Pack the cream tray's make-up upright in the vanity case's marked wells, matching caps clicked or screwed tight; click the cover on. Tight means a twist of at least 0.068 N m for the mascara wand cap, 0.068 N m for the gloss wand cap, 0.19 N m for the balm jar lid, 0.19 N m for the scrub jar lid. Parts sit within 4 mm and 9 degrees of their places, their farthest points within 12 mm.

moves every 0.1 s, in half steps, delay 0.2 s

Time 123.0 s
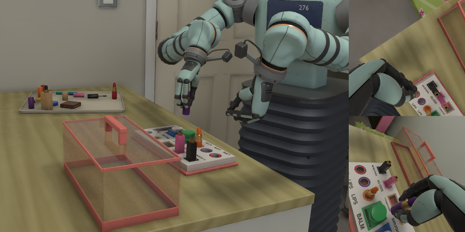C516 R519566514499600501451500413014t513526604i520552605m505553605e506541602 L538556463441548565467412535000t510466603i518461604m503458605e612523493

R540538437498480501500
R526562457497486499500
R514564480 Li500499500
R503552497497498499500
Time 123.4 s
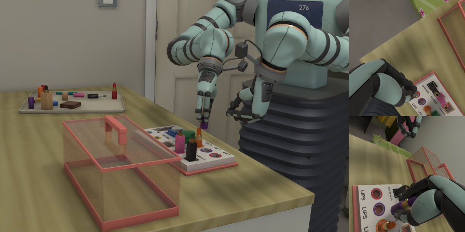C516 R529574499499600501465500406014t513526604i520552605m505553605e514541592 L538556463441548565467412535000t510466603i518461604m503458605e612523493

R500530504
R500508504
hold
hold
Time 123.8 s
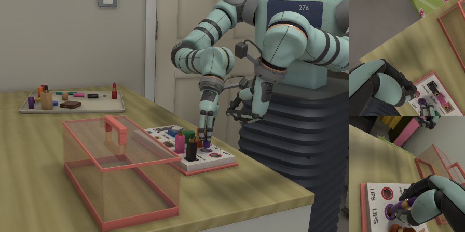C516 R529582499499600500466500406014t513526604i520552605m505553605e516544592 L538556463441548565467412535000t510466603i518462604m503458605e612523493

hold
hold
R499498503
R498498505t499506499m500498500
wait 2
R501496502
